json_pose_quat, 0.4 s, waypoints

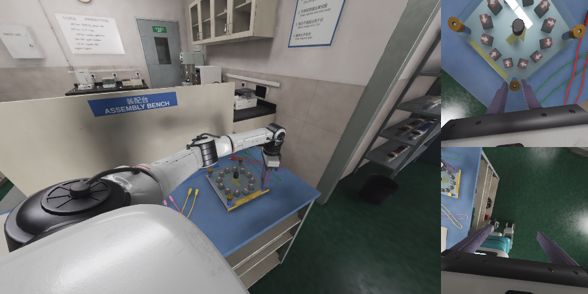R 335 -164 525, 0 0 -100, 0 -100 0, 128. L 598 362 64, 0 0 -100, 66 75 1, 37. Base. Head 54 32. Camera 123 72 576, 50 68 -53, 81 -59 0
{"right": {"position": [0.335, -0.164, 0.525], "rotation": [0.000, -1.000, 0.000, 0.000], "gripper": 0.128}, "left": {"position": [0.598, 0.362, 0.064], "rotation": [0.001, 0.354, 0.935, 0.003], "gripper": 0.037}, "base": [0.000, 0.000, 0.000], "head": [0.938, 0.558]}

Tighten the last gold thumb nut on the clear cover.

{"left": {"rotation": [0.001, 0.315, 0.949, 0.001], "gripper": 0.000}}
